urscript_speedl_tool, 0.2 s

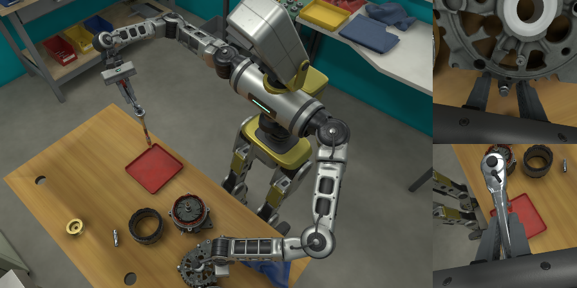R -308 798 762, 35 76 -54, -84 1 -53, 13. L 16 1157 275, 1 100 1, -6 -1 100, 33. Base. Camera 1176, 0 82 58, 100 0 0

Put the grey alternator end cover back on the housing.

speedl(in_tool([0.000, 0.000, 0.000, 0.00, 0.00, 0.00]), a=5) # right
rq_move(255) # right
speedl(in_tool([0.002, 0.000, 0.001, 0.00, 0.00, 0.00]), a=5) # left
rq_move(255) # left
set_base([0.000, 0.000, 0.00])
